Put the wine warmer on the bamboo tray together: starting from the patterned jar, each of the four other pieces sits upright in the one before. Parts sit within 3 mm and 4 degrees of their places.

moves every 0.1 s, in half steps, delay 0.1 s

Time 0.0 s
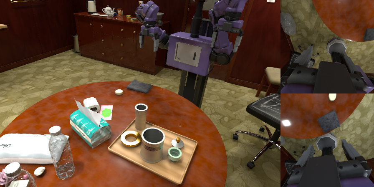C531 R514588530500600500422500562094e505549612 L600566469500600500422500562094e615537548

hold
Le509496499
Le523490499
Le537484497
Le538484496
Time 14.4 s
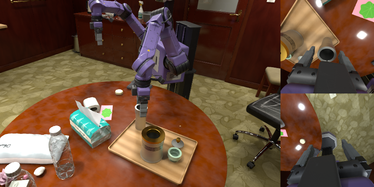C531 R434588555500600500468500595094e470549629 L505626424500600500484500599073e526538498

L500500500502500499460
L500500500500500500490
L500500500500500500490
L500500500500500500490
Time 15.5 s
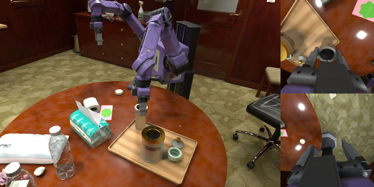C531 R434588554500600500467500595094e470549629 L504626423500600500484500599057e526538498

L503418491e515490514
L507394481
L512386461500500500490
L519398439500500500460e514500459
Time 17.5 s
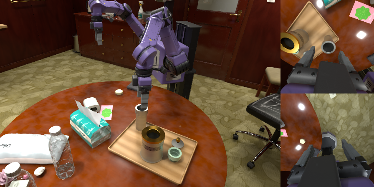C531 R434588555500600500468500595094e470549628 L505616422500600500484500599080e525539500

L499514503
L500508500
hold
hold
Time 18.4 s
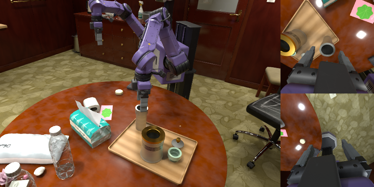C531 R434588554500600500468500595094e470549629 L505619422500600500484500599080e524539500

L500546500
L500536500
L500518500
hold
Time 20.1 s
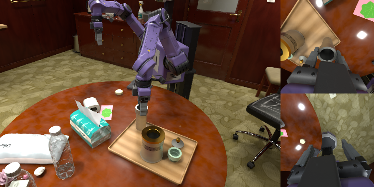C531 R434588554500600500467500595094e470549629 L505623422500600500484500599057e524539499

L505396482e522488504
L510388462
L517394443
L524412418
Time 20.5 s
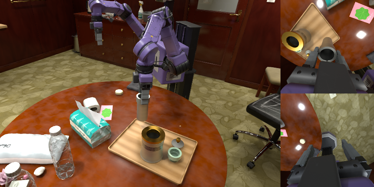C531 R434588555500600500468500595094e470549629 L507604416500600500484500599057e528537496

L527430404
L532446394e520520402
L532456391e519532396
L531466392
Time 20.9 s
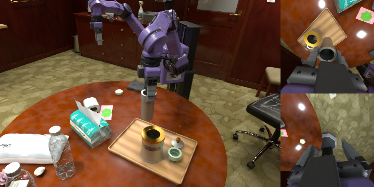C531 R434588554500600500468500595094e470549629 L512593397500600501484499599057e532540479

L526478400
L519498429
L512516461
L503520486
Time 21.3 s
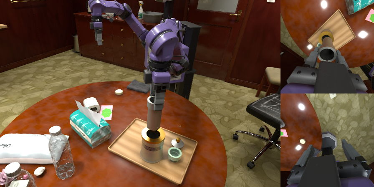C531 R434588554500600500467500595094e470549629 L516592383500600500484500599057e536548464

L499514498
hold
hold
hold
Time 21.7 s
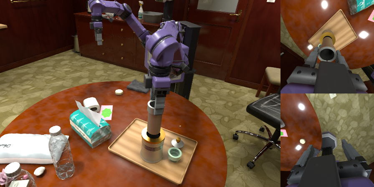C531 R434588554500600500467500595094e470549628 L516594382500600500484500599057e535548464

L499498503
hold
hold
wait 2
L501508502
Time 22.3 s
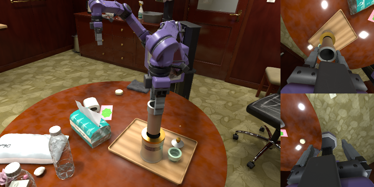C531 R434588554500600500467500595094e470549628 L516594382500600500484500599057e535548464

L501518502
L501524502
L501524502
L501530502
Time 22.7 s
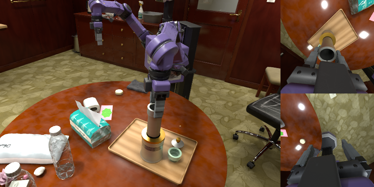C531 R434588554500600500467500595094e470549628 L516598382500600500484500599057e535548464

L501540502
L501556502e481506503
L500570500
L500576500
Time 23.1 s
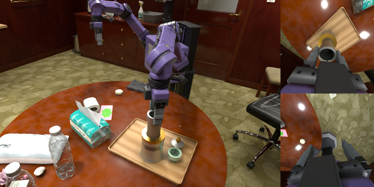C531 R434588554500600500468500595094e470549628 L516608382499600500484500599057e532549465

L501574502
L501558502
L501540502
L499522503
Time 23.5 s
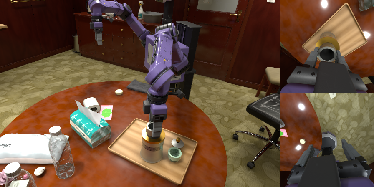C531 R434588554500600500467500595094e470549628 L516620382500600500484500599057e530551464

L499512503
hold
hold
hold
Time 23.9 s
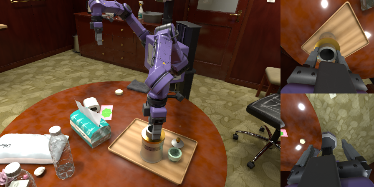C531 R434588555500600500467500595094e470549628 L516622383500600499484501599057e529551464

L500502500500500500521
hold
hold
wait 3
L500496500
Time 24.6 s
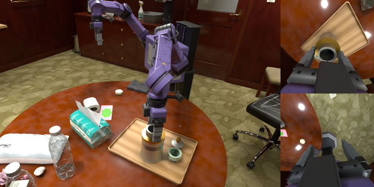C531 R434588554500600500467500595094e470549628 L516622382500600500484500599078e529551464

L503478501
L507456500
L527436496499500506500
L549432491498500511500
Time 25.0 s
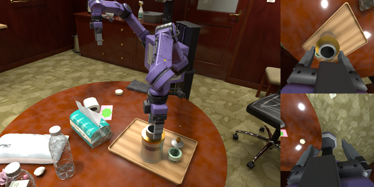C531 R433588554500600500468500595094e470549628 L517615382499600499484501599078e532549465

L575468486498500518500e555480496
L590518483497500521500e557488488
L583566483497500521500e550498481
L566592487498500516500
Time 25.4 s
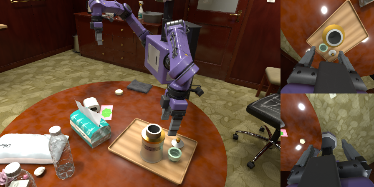C531 R434588554500600500467500595094e470549629 L532616379486599498484500599078e542546463

L543604492498500508500
L527602496
L513582498
L504556499
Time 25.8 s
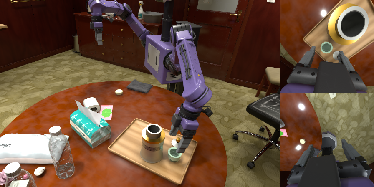C531 R434588554500600500468500595094e470549629 L538634378482598498484499599078e545550458

L502532499
L500516500
hold
hold
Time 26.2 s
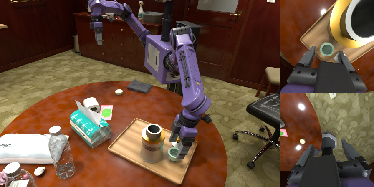C531 R434588554500600500468500595094e470549629 L538638378483598497484500599078e545551456

L500500500
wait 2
L498510501
L497522499
L497538499499500498500
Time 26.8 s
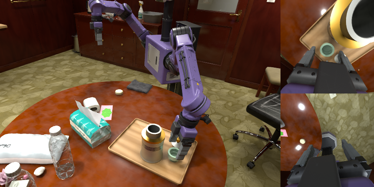C531 R434588554500600500467500595094e470549629 L538640378483598497484500599078e545551456

L498542501e488514489
L498530501
L500512500
hold
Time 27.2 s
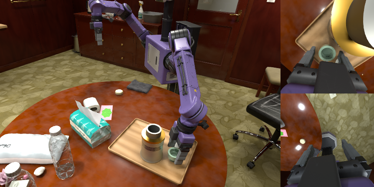C531 R434588554500600500467500595094e470549629 L538646378483599497484500599078e543553454

L501500502500500500460
L500500500500500500460
L500500500500500500460
L500500500500500500490
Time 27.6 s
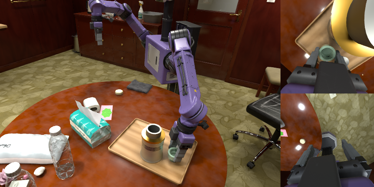C531 R434588554500600500467500595094e470549629 L538646378483599497484500599053e543553454

L500496500500500500490
L500480500500500500490
L500458500
L500428500
L498404501
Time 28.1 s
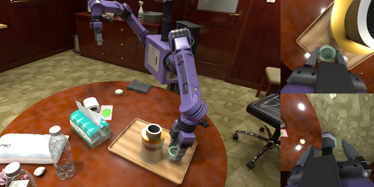C531 R434588554500600500467500595094e470549628 L538641378483599497484500599053e544551456

L497388502
L492384503e505476528
L481386503e498480526
L467392505e496484522
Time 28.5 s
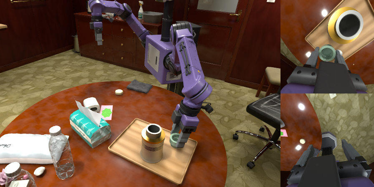C531 R434588554500600500467500595094e470549628 L537621378483599496484501599053e545546462

L445406511e487486521
L426424516e479492519
L413454518e470496516
L412482516e466502511
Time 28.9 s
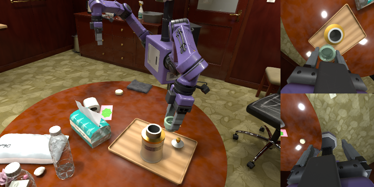C531 R434588554500600500468500595094e470549628 L526605380484599497484501599053e542544466

L436508512
L464518508
L488520503
L498514501
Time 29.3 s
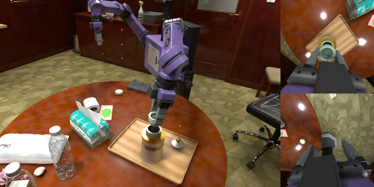C531 R433588554500600500467500595094e470549629 L516606382484599497484501599053e538545467

hold
L500502500
hold
hold
hold
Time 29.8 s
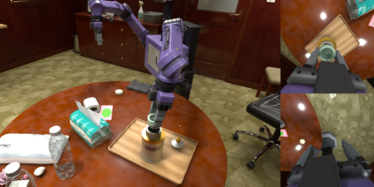C531 R434588554500600500468500595094e470549629 L516607382483599497484500599053e537545467

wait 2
L500508500
L501518502
L501522502
L500520500
L500514500
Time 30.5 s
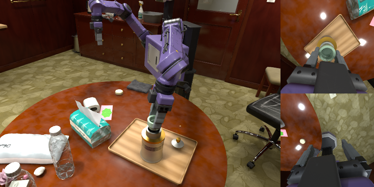C531 R434588554500600500467500595094e470549629 L516610382483599497484500599053e537545467

L500512500
hold
hold
L501500502
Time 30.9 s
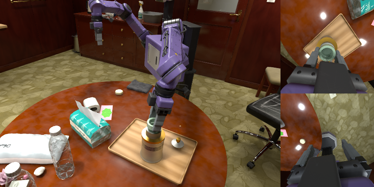C531 R434588554500600500467500595094e470549629 L516612382483599497484500599053e537546466

hold
hold
L500508500
L500516500
L500520500
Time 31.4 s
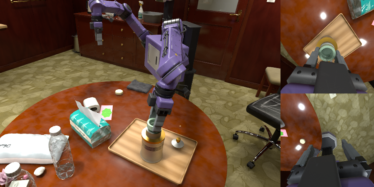C531 R434588554500600500467500595094e470549629 L516614382483599497484500599053e537546466

L500516500500500500521
hold
hold
hold
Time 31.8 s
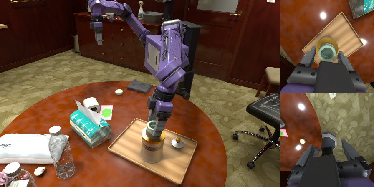C531 R434588554500600500467500595094e470549629 L516616382483599497484500599074e536546466

L500496500
L501476502
L505456504500498500494
L530450516502494496500e506484520
L561464529503490491487
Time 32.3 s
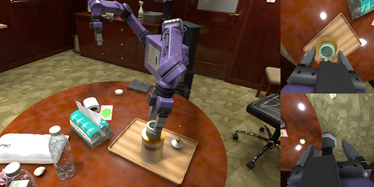C531 R434588554500600500467500595094e470549629 L517610383484599497482500598068e538544468

L586504541505486487500
L595544547504484485492
L596576549505482482500
L591590545505482482500e480500513
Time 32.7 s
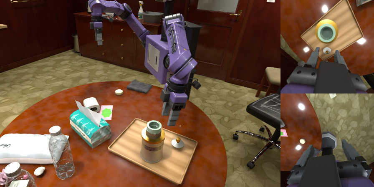C531 R434588554500600500468500595094e470549628 L534615391493600498473500596052e538541474

L572600535504486485500e478510496
L554602526e482516484
L533588516
L516564509501498497500
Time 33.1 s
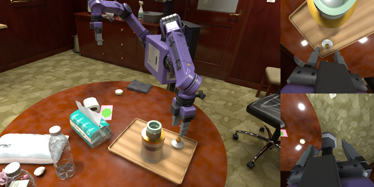C531 R434588554500600500468500595094e470549629 L545633396499600500467500594052e535543472

L505538504
L501520502
L500508500
hold
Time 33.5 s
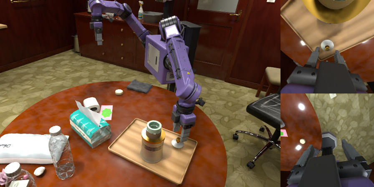C531 R434588554500600500467500595094e470549629 L545638397500600500466500594052e534544470

hold
hold
L497510499500502500500
L496522498
L499532498
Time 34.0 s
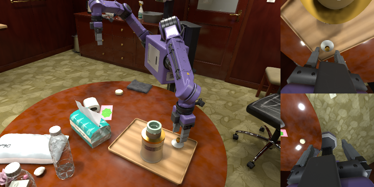C531 R434588555500600500468500595094e470549629 L545640396500600500467500594052e534545469

L499534498
L500524500
hold
hold
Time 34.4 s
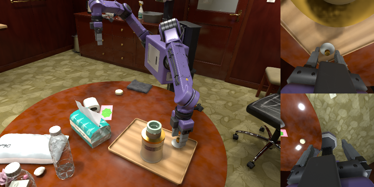C531 R434588554500600500467500595094e470549629 L545645396500600500467500594052e534546467

L500498500500500500460
L500498500500500500460
L500500500500500500460
L500500500500500500483
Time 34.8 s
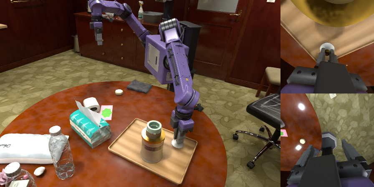C531 R434588554500600500468500595094e470549629 L545645396500600500467500594017e534546467

L500496500
L500478500
L500452500
L498416501
L497390499e506474542
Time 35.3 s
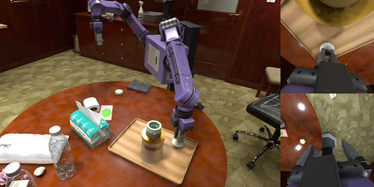C531 R434588554500600500467500595094e470549628 L545640396500600500467500594017e535544470

L491376497e507476539
L479374490e506482530
L459382479e505492514
L441394470e501502497
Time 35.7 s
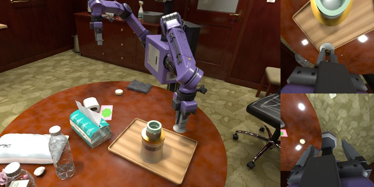C531 R434588554500600500468500595094e470549629 L542617395500600500467500594017e536540476

L421410462e493514478
L406426455e490524463
L400444452e486534451
L405458453499500503500e486538447
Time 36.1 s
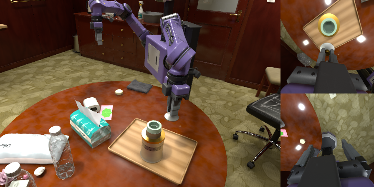C531 R434588554500600500468500595094e470549629 L528601388501600500467500594017e534544470

L430486465
L457512479
L480522492
L493518497
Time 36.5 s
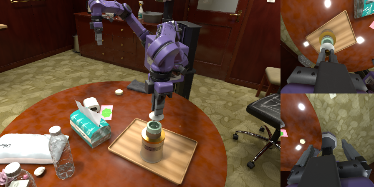C531 R434588554500600500467500595094e470549629 L516599382500600500467500594017e532549465

hold
hold
hold
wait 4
L501512502
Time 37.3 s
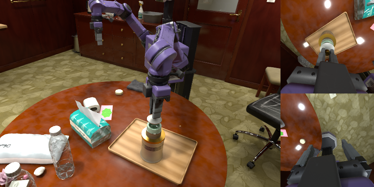C531 R434588554500600500468500595094e470549629 L515601382500600500467500594017e531549465

L504522502
L504526502
L503520501
L500514500
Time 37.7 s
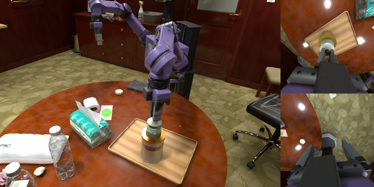C531 R434588554500600500468500595094e470549629 L516605382500600500467500595017e531549465

L498512501
hold
hold
hold
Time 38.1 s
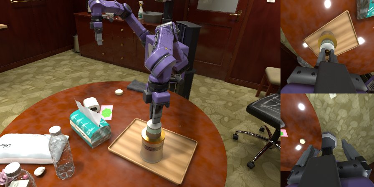C531 R434588554500600500467500595094e470549629 L516607382500600500467500594017e530549465

L501502502
L501506502500500500529
L501506502
hold
hold
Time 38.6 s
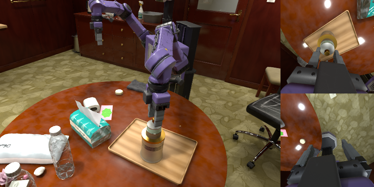C531 R434588554500600500467500595094e470549629 L516608383500600500467500594046e530549465

L500498500
L500484500
L503464501
L512436504500500500503
L526418509500500500526
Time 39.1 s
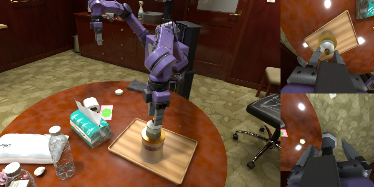C531 R434588554500600500467500595094e470549629 L516604383500600500467500594046e532548465

L551420518
L571436527500500500515e532470529
L581456530
L577470528500500500505
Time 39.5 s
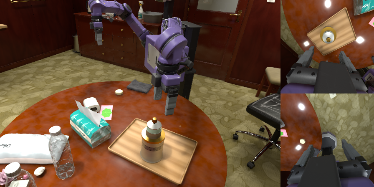C531 R434588554500600500467500595094e470549628 L526590386499600500467500594087e538543470

L558482521e516482523
L539488515e503490515
L521494510
L512496504
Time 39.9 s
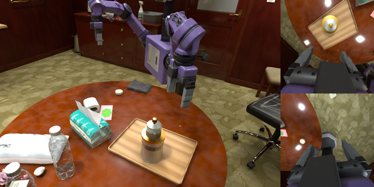C531 R434588554500600500468500595094e470549628 L536587389499600500467500594092e540540473

L507498503
hold
hold
hold
